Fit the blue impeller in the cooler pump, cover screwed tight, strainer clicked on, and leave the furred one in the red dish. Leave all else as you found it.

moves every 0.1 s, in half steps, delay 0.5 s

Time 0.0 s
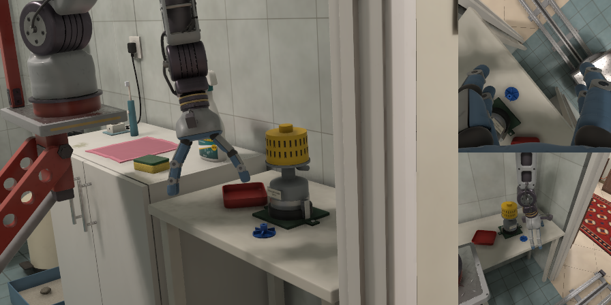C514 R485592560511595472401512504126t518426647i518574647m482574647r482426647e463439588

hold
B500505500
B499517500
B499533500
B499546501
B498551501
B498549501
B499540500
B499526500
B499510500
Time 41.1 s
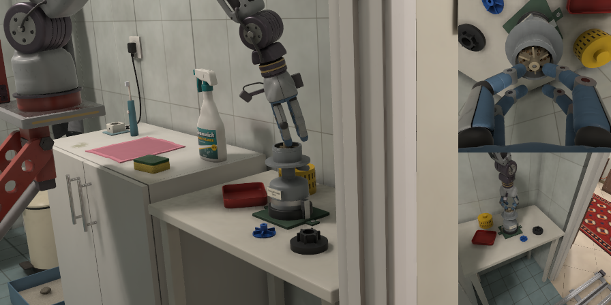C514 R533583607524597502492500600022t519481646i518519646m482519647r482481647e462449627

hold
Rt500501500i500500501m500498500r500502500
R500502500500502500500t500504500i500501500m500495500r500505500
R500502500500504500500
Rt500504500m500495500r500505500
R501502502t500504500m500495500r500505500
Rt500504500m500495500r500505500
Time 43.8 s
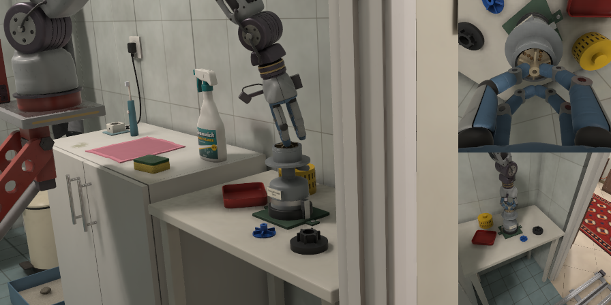C514 R533582607524597502492499600009t519488646i518513645m482505645r482496645e461448627

hold
R502504499
hold
R499498503t499521489i500472485m500470481r500529482
R491480513500504500500t499520490i500474486m500472483r500526483
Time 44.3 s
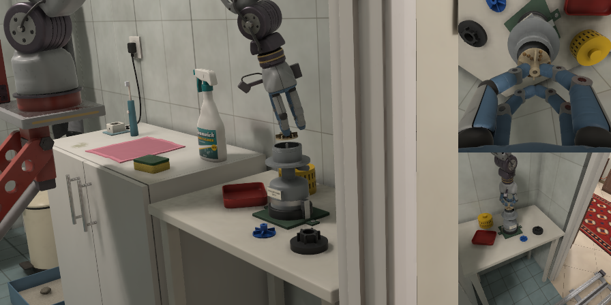C514 R533576607524597502492500600009t519488646i518513645m482505645r482496645e458445628

R478466526500508500500t499518491i500476488m500474484r500525485
R458474550500512500500t500517492i500477489m500475486r500524486
R443496574498514501500t500515494i500481492m500479489r500520489
R435512584498514501500t500508497i500490496m500487494r500512494
R434524582501516502500t500506498i500493497m500490496r500509496
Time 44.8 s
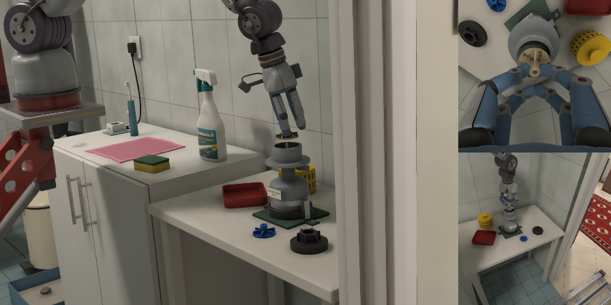C514 R533576607524597502493499600009t519488646i518513645m482505645r482496645e458444629

R438540577501520502500i500492497
R445556570500520500500
R455576557501510497500
R468592539501500497500
R482600523500496500500
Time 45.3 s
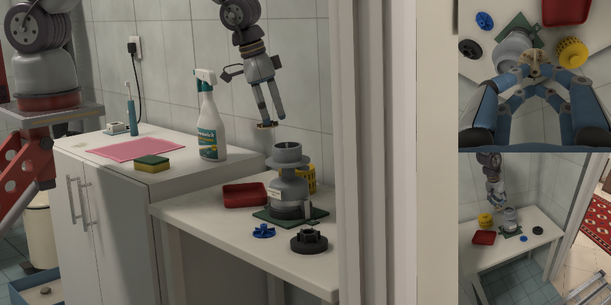C514 R519574624524597499505500600010t519488646i518514645m482506646r482495645e452434640

R490600514t500507497i500491496m500489495r500510495
R497584507t500506497i500492497m500490495r500509496
R498564501t500508497i500489496m500487494r500512495
R500534500t500506497i499492497m500490495r500509496
Ri499492497
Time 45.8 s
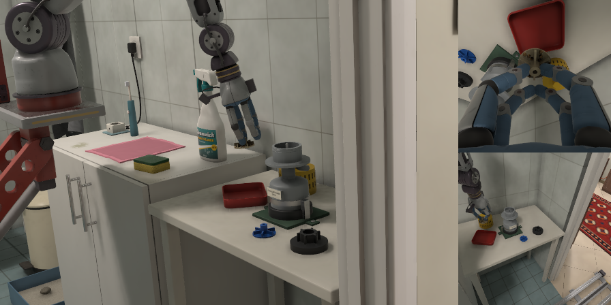C514 R507594639525597496514500599011t519488646i518514645m482506646r482495646e463445646

Ri499492497
Rt500506498i499492497
R500504500
R498520501
R498538504501498502500
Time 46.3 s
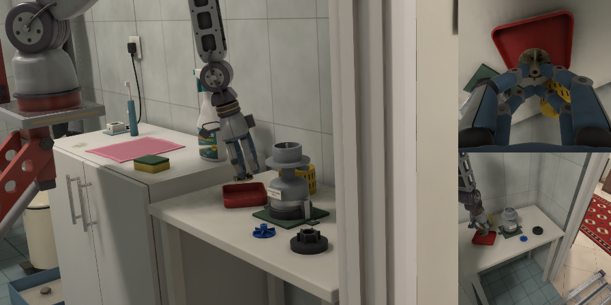C514 R506611641525597497513500599011t519488646i518514645m482506646r482495646e471457646

R498546504
R499544503
R498536501t500507498i499492497r500510496
R498524501i499491497
R500510500t500507497i499491497
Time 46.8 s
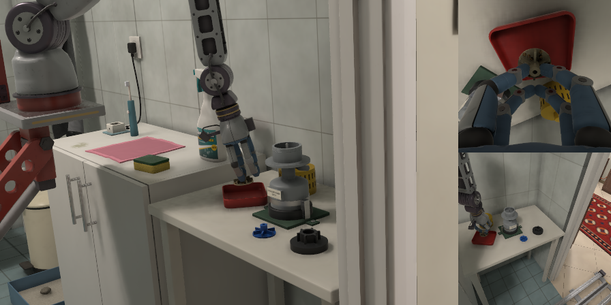C514 R506615641524597497513500599011t519487646i518514645m482506646r482495646e474461645

Ri499491497
Ri499491496r500510495
Ri498491496
Rt500505498i499493498m500492497r500508497
R500502500500502500500t500502499i500498499m500497499r500502499
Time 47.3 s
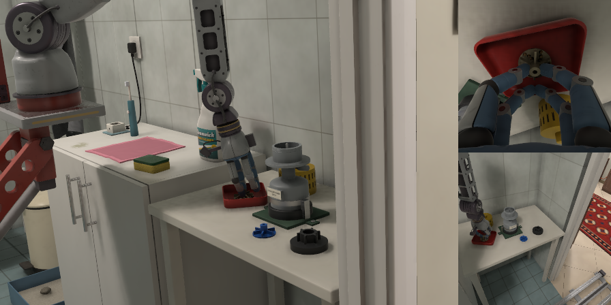C514 R505623641524597497512500599011t519488647i518514645m482506646r482495646e477468645

R500498500t500499500i500501500m500500499r500499500
R500482500500502500500m500501500
R500466500t500499500i500501500r500499500
R500460500t500499500i500501500m500501500r500499500
R500464500t500497500i500503500m500503500r500497500
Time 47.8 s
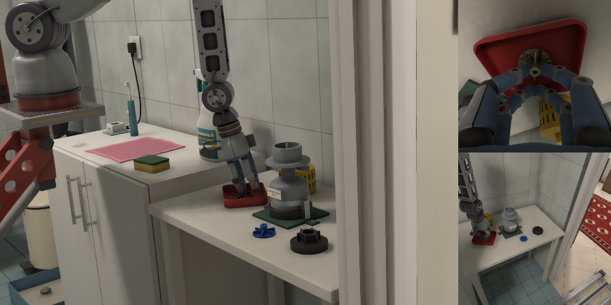C514 R505623641524597497513500599011t519487646i518515645m482507646r482494646e477468645

R500478500t500494500i500507501m500509500r500492500
Rt500491500i500510501m500514500r500486500
Rt500494500r500487500
hold
R500498496t500503500i500498500m500500501r500499500
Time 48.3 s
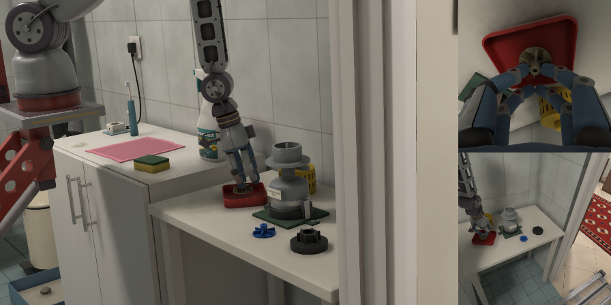C514 R505615641524597497514500599016t519485647i518517645m482509646r482492646e474461646

R496486474502498499500t500503500i500496500
R490474450502498496500i500496500m500498500
R486462426504496495500i500496501
R487454411503492493500i500497500
R490452405503490493500i500498500
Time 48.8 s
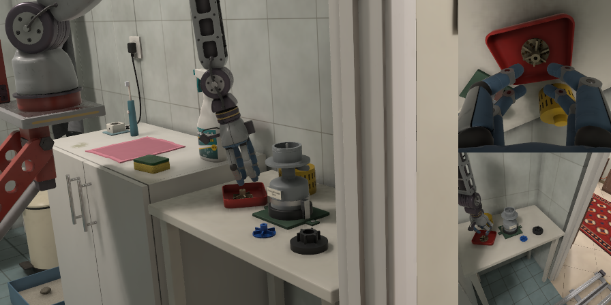C514 R505614641524597497514500599032t519478647i518526646m482522646r482478646e473460646

R496454411502490492500
R502454413501486490500
R508454415502482489500
R518454413500476486500
R528456414499470484500
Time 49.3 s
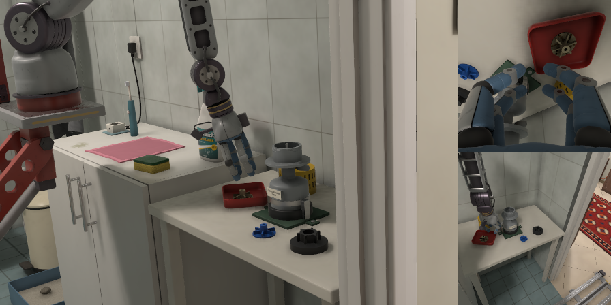C514 R503604621529596501508496600025t519480647i518520647m482520646r482480646e464452628

R537466420497468483500
R541484427495468484500
R539520438496478486500
R532556449499490491500
R521586470500496496500
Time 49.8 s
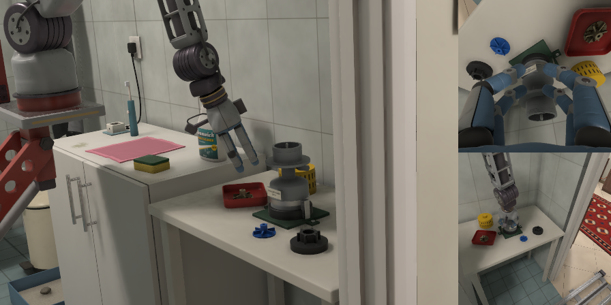C514 R506591598539591509489495599024t519480647i518520647m482520646r482480646e451446612

R509598485
R504586495
R502564499
R500534500
R500512500
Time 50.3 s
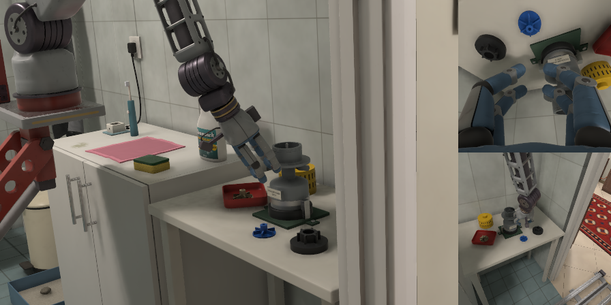C514 R515600583546588514471499596024t519480647i518520647m482520646r482480646e454460600

hold
hold
R498516501
R497534502
R497536502500502500500
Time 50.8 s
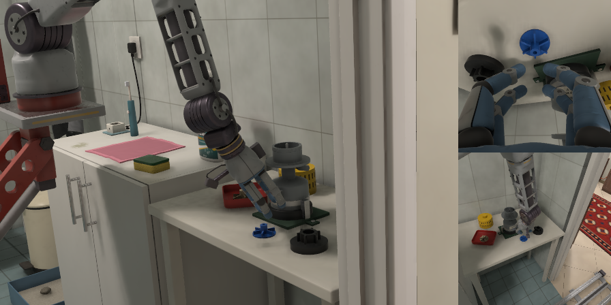C514 R516614582547587514471500596024t519480647i518520647m482520646r482480646e458472596

R497528499
R500520500
R500516500
hold
hold
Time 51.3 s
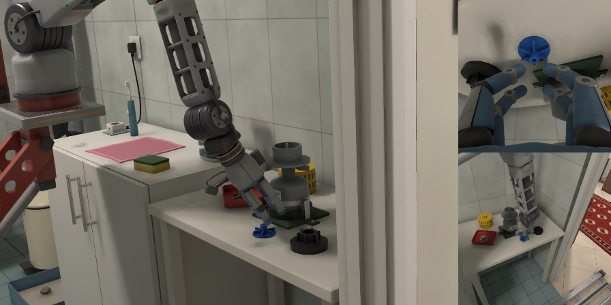C514 R515620582547587514472500596024t519480647i518520647m482520646r482480646e460476595

hold
hold
R502502499t500502500i500498500m500499500r500501500
R502502499501502502500t500505500i500495500m500495500r500504500
Rt500505500
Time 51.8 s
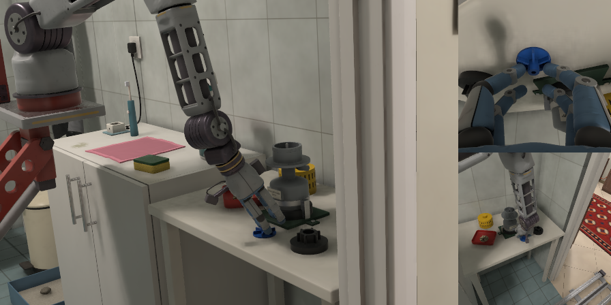C514 R515623582547587514472500596024t519480647i518520647m482520646r482480646e461479594

Rt500505500i500495500m500495500r500504500
Rt500505500i500495500m500495500r500504500
Rt500506499i500499499m500495500r500504500
Rt500504499m500495500r500504500
Rt500501499i500499499m500495500r500504500
Rm500495500r500504500
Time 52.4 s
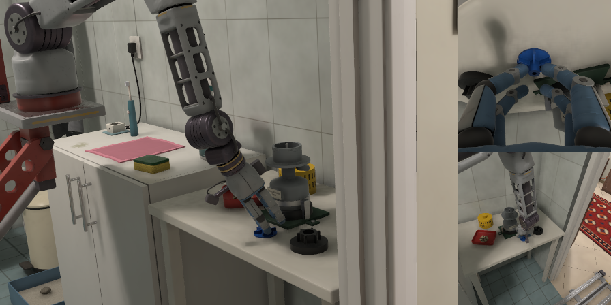C514 R515623582546588514473499596016t519484647i518517647m482515646r482483646e461479594

Ri500499500m500495500r500504501
Rr500504501
Rr500505500
Rt500504498i500493497m500494497r500506497
R500498500t500512495i500482493m500483491r500516491
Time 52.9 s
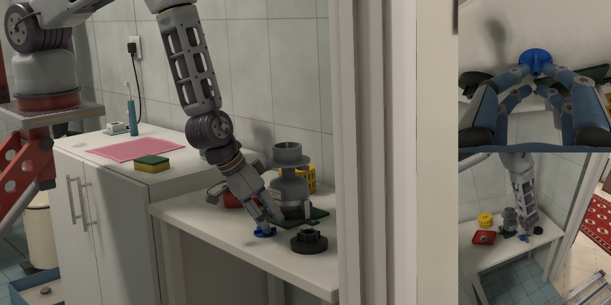C514 R515623582546588514473499596016t519486647i518518647m482508647r482489646e461479594

R500490500t500519491i500472487m500474484r500525485
R500478500t500514494i500479491m500480489r500520489
R500468500t500508497i500488496m500488494r500512495
R500464500i500489496
R500476500r500512494
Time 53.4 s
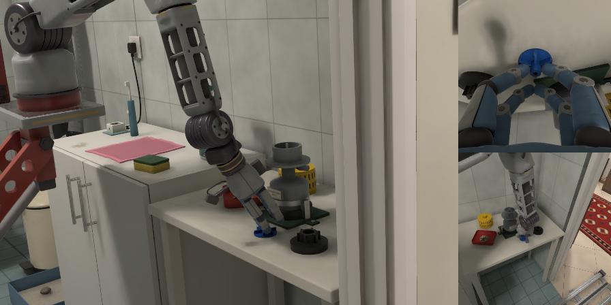C514 R515623582546588514473499596013t519487646i518516646m482505646r482493646e461479594

R500492500
hold
hold
R499474503499508498500
R499444503498516497500
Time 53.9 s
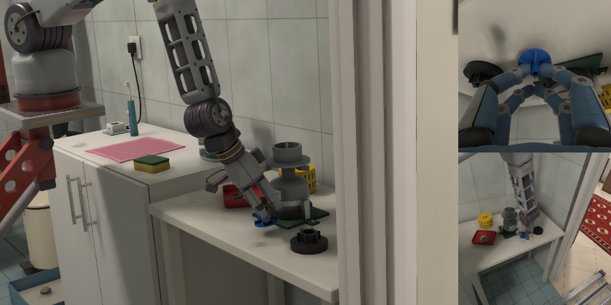C514 R515616582546588513473499596011t519488646i518515646m482504646r482493646e459473596

R499418503495522496500
R499406503494526494500
R499398503493528493500
R499398503493528493500
R502398506495526492500
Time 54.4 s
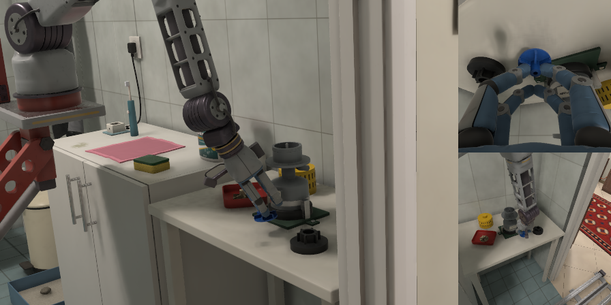C514 R516610582548587510479500598011t519488646i518515646m482504646r482493646e458467598

R504398510495526492500
R510398515496524490500
R513400520498522489500
R517402527498522489500
R521404534500520488500
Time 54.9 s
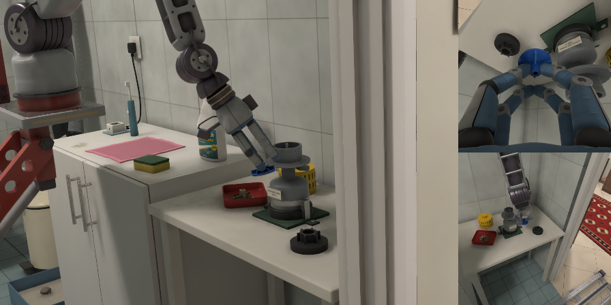C514 R516582582554584492505507600011t519488646i518515646m482504646r482493646e449444611

R527408540503518486500
R531412542506516487500
R533416548508516486500
R533424548510516486500
R533464545515512493500
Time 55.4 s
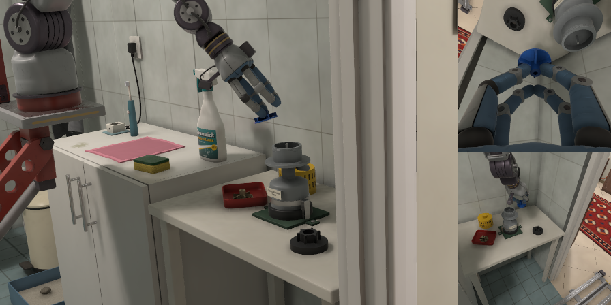C514 R520555589559578478526507596011t519488646i518515646m482504646r482493646e437427627

R530510540517508504500
R522558527513504513500
R510588512510500520500
R507604503510500524500
R503604501511500529500
